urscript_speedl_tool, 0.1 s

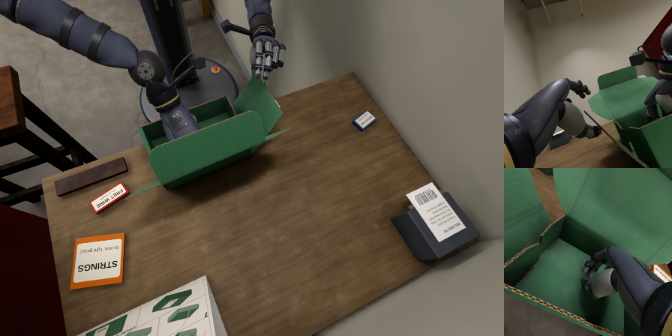R -100 615 324, 17 98 4, 46 -4 -89, 7, tips 16 38 122, 23 63 125, 6 58 122, -10 41 65, -22 39 58. L 39 497 441, -8 33 -94, -15 93 34, 72, tips 14 -4 124, 24 -91 125, 6 -91 125, -10 -40 66, -21 -39 60. Base. Camera 631, 4 92 39, 100 -5 0

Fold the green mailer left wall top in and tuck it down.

speedl(in_tool([0.000, 0.000, 0.000, 0.00, 0.00, 0.00]), a=5) # right
rq_move(205) # right
set_thumb([0.000, 0.000, 0.000]) # right
set_index([0.000, 0.000, 0.000]) # right
set_middle([0.000, 0.000, 0.000]) # right
set_ring([0.000, 0.000, 0.000]) # right
set_little([0.000, 0.000, 0.000]) # right
speedl(in_tool([0.074, -0.055, 0.041, -0.43, 0.03, -0.20]), a=5) # left
rq_move(67) # left
set_thumb([0.000, 0.000, 0.000]) # left
set_index([0.000, 0.000, 0.000]) # left
set_middle([0.000, 0.000, 0.000]) # left
set_ring([0.000, 0.000, 0.000]) # left
set_little([0.000, 0.000, 0.000]) # left
set_base([0.000, 0.000, 0.00])
